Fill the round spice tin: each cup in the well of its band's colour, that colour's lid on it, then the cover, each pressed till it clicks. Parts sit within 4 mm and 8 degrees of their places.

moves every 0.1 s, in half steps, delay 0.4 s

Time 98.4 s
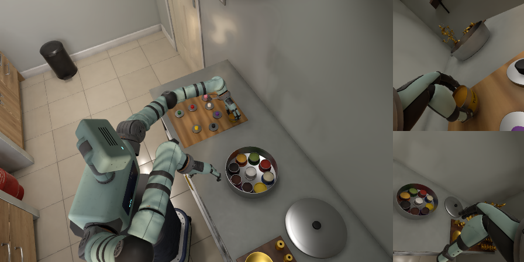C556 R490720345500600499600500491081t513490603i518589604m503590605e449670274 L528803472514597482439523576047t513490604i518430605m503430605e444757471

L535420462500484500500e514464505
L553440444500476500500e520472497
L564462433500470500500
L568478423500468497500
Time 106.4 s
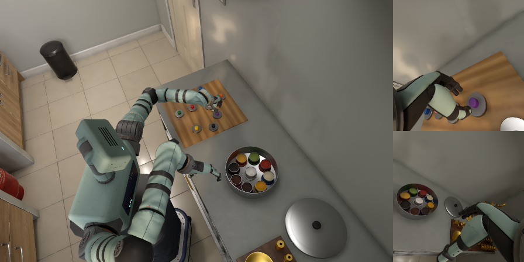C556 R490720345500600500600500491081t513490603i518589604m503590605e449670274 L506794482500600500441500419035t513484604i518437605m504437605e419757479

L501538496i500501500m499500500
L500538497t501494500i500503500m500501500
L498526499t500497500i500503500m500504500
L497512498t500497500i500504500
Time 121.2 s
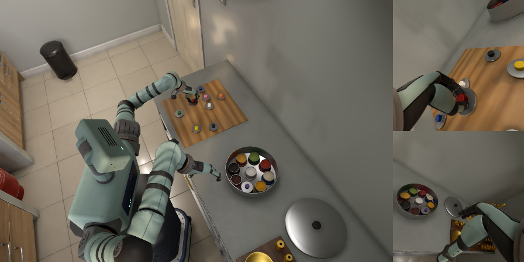C556 R490720345500600499600500491081t513490603i518589604m503590605e449670274 L476786491500600500401500489014t513474604i518447605m503447605e388765474

L568498416498512499500e574498507
L568498416498512499500m500506498e579492503
L568496416498512499500e582490500
L570496417500512497500e588494492
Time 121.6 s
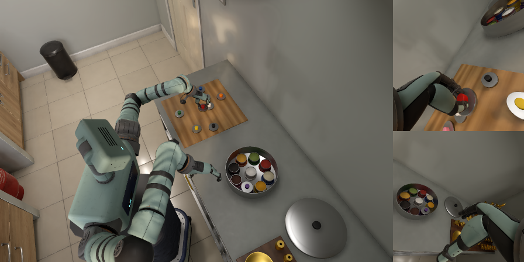C556 R490720345500600499600500491081t513490603i518589604m503590605e449670274 L491783474499600501400499497014t513474604i518447605m504447606e401762478

L570498417500512497500e591500484
L568496416498512499500e592506476
L568496416498510499500e592514466
L571496416500510497500
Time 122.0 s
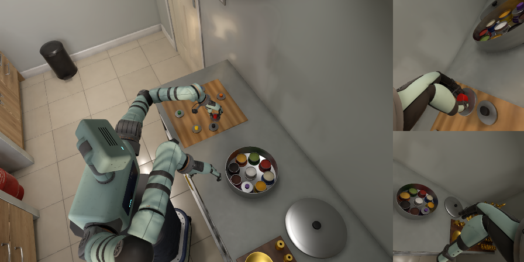C556 R490720345500600499600500491081t513490603i518589604m503590605e449670274 L507783456499600500400499506014t513474604i518448605m504448606e419759478

L570498415500512497500
L571498413498512499500
L571496413498512499500
L569496412500512497500
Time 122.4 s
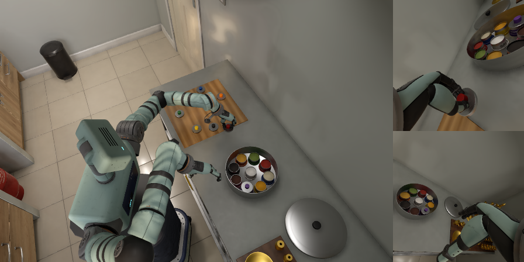C556 R490720345500600499600500491081t513490603i518589604m503590605e449670274 L523783438499600500401499514014t513474604i518448605m503448606e440760472

L570498415500512497500
L570498415500512497500
L567496415500512497500
L563496420500512497500
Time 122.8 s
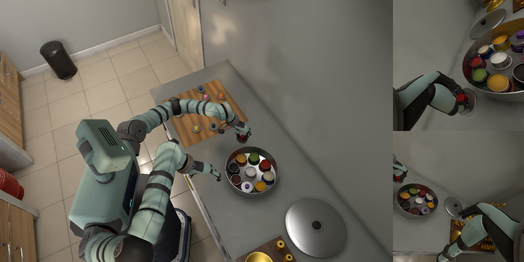C556 R490720345500600499600500491081t513490603i518589604m503590605e449670274 L539784420499600500402499522014t513474604i518448605m503448606e458763458

L550498435501508498500
L533498452501506498500
L514496473
hold
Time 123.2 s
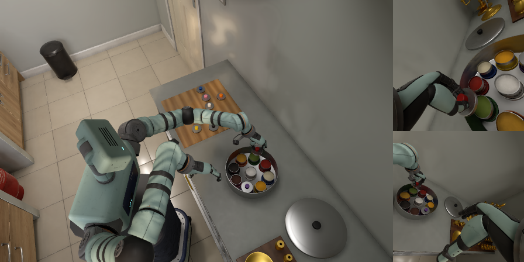C556 R490720345500600499600500491081t513490603i518589604m503590605e449670274 L557784401499600500405499531014t513474604i518448605m503448606e473761441

hold
hold
L500510497
L501526496
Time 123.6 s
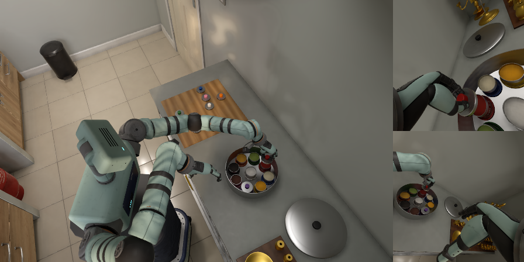C556 R490720345500600500600500491081t513490603i518589604m503590605e449670274 L562784395500600501406499534014t513474604i518448605m503448606e477759435

L500540497
L498544499
L497534500
L496520499
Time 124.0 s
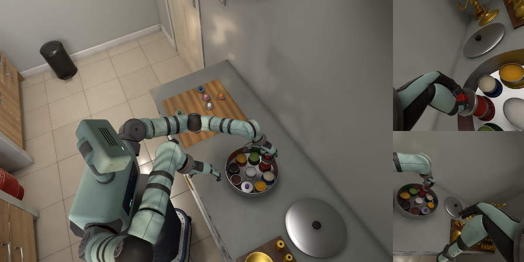C556 R490720345500600499600500491081t513490603i518589604m503590605e449670274 L562787395500600500406500534014t513474604i518448605m503448606e476761434

L497512498
L497510498
L497510498
L498512499t499489497i500507498
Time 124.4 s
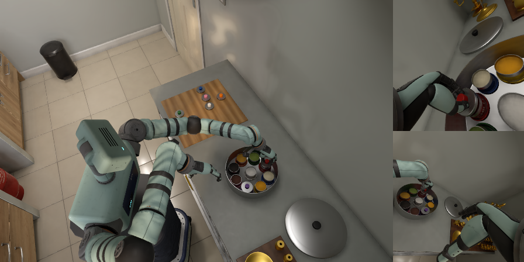C556 R490720345500600499600500491081t513490603i518589604m503590605e449670274 L562795395500600500406500534014t513474604i518448605m503448606e475764434

L500516500t500487496i500508497m500505497
L500524500
L500530500m500504498
L500536500t501487496
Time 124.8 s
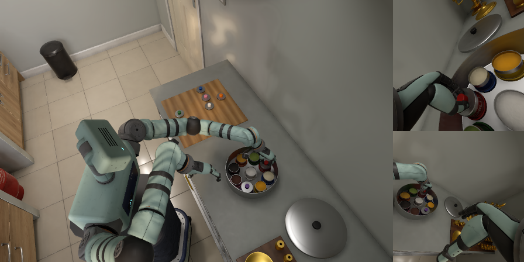C556 R490720345500600500600500491081t513490603i518589604m503590605e449670274 L562797395500600500406500534013t513474604i518448605m504448605e474765434

L502536501
hold
hold
L502526501t501494498i500504499m500502499
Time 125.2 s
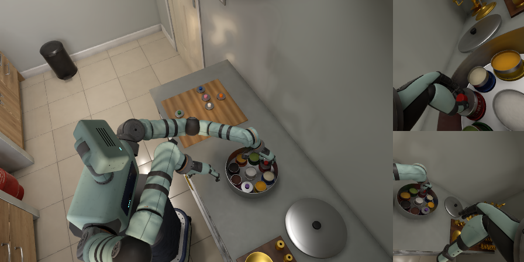C556 R489720345500600500600500491081t513490603i518589604m503590605e449670274 L562798394501600500406501534013t513473604i518448605m503448605e475766433

L502516501t500499500i500500501m500501500
L502508501t500501500i500499500m500499500
L500502503t500501500i500497500m500497500
L499500502t499502500i500496500m500496500
L500498500t499502500i500496500m500495500
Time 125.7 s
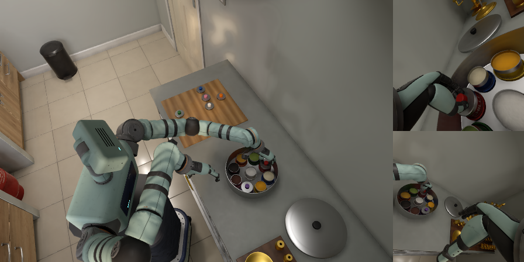C556 R489720345500600500600500491081t513490603i518589604m503590605e450670274 L562798394501600500406501534014t513474604i518448605m503448605e475766433

L500496500499500502500t499505500i500493500m500491500
L500492500t499506500i500493500m500489500
L500478500i500494501m499488501
L500460503i500498500m499488501
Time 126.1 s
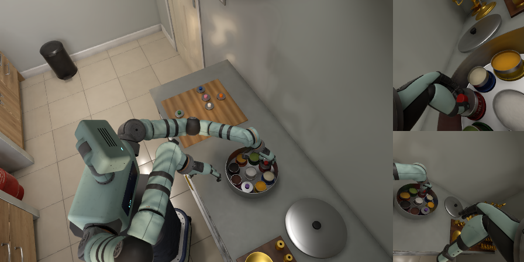C556 R490720345500600500600500491081t513490603i518589604m503590605e449670274 L562798394501600500406501534017t513476604i518446605m504448605e474766434

L492442514t500503500i500498500m499488501
L479432532
L460446558m500500501
L446470577m500505500e460506565
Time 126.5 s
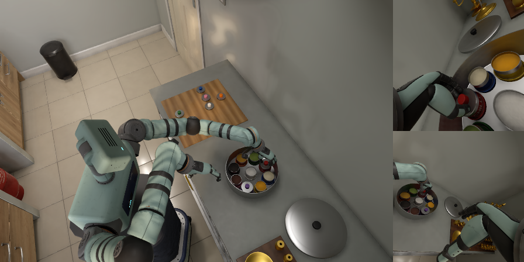C556 R490720345500600500600500491081t513490603i518589604m503590605e449670274 L562795395500600500406501534030t512482604i518438605m504440604e475764434

L442488586500498500500
L442496589
L442498589m500502500
L442498586500498503500
